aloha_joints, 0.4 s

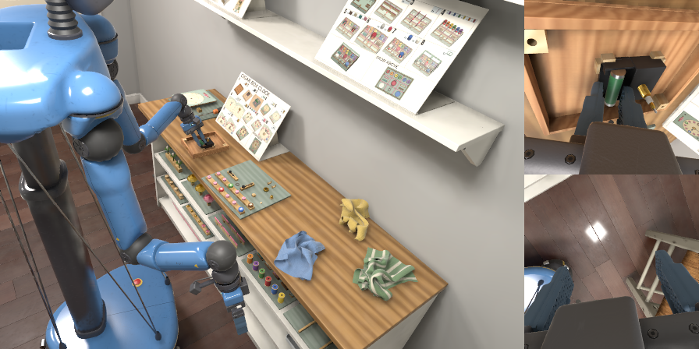R joints 45 5 119 0 -109 -45, 372 -507 909, 19 -18 -97, -2 -98 18, 94. L joints 47 11 94 28 -96 58, 461 469 835, 42 -23 -88, 90 22 37, 20. Torso joints 673. Base. Camera 169 -1052 1862, 30 73 -61, 95 -31 10
[0.815, 0.184, 1.641, 0.481, -1.676, 1.020, 0.21, 0.784, 0.090, 2.070, 0.001, -1.896, -0.785, 1.00, 0.673, 0.000, 0.000, 0.000]

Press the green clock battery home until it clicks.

[0.815, 0.175, 1.688, 0.476, -1.706, 1.032, 0.18, 0.785, 0.090, 2.071, 0.001, -1.896, -0.785, 1.00, 0.673, 0.000, 0.000, 0.000]
